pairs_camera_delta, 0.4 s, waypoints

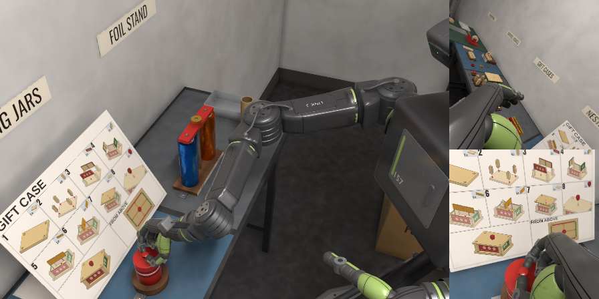R -182 249 1015, -46 84 29, -59 -53 61, 4, tips 19 33 106, 18 60 107, 7 44 64, -10 42 57, -22 42 52. L 109 178 569, -75 -20 63, 64 -48 60, 96, tips 15 12 123, 21 -106 124, 4 -106 125, -13 -107 122, -28 -104 102. Base. Camera 942, 0 -75 -66

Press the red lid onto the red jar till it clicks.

R: position x=+1 y=-8 z=-6 rotation rx=-0.2 ry=+0.0 rz=+0.1 grip=+10 thumb thumb_x=-1 thumb_y=-8 thumb_z=+0 index index_x=+0 index_y=+8 index_z=+0 middle middle_x=+0 middle_y=-1 middle_z=+3 ring ring_x=+0 ring_y=-1 ring_z=+3 little little_x=+0 little_y=-1 little_z=+3 | L: position x=+0 y=+0 z=+0 rotation rx=-0.1 ry=-0.1 rz=+0.1 | base forward=+0 left=+0 turn_left=+0.0
